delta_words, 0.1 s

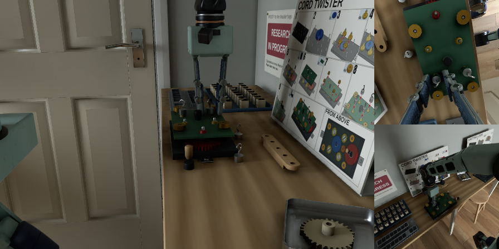R 49 198 768, 0 100 1, -100 0 -8, 30. Base. Camera 261, -1 30 95, 100 2 0

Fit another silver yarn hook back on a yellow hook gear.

R up 7 away 1 tipaway 0
